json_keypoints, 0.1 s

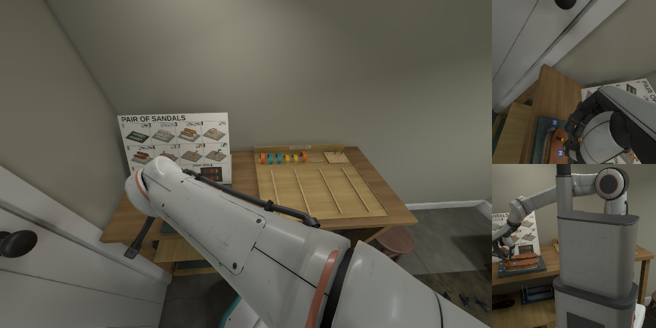R 28 571 900, 25 5 -97, -30 95 -3, 13, tips 21 49 176, 34 84 178, 9 84 177, -14 57 93, -31 55 84. Base. Head 43 46. Camera -2 213 1389, 51 47 -72, 68 -73 0
{"arm": {"points": [-2.1, 564.2, 1015.6, 33.2, 554.8, 900.1, 23.1, 586.6, 899.2], "thumb": [20.9, 49.1, 176.2], "index": [33.5, 83.8, 177.7], "middle": [9.0, 83.8, 177.5], "ring": [-14.2, 57.4, 93.1], "little": [-30.6, 55.1, 84.3]}, "base": [0.0, 0.0, 0.000], "head": [0.750, 0.804]}

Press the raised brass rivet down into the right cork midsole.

{"arm": {"points": [15.5, 562.2, 1018.9, 33.8, 559.5, 899.1, 23.7, 591.2, 901.5], "thumb": [21.0, 49.6, 176.2], "index": [34.0, 84.2, 177.7], "middle": [8.9, 83.8, 177.4], "ring": [-14.3, 57.4, 93.4], "little": [-30.0, 55.3, 83.5]}}
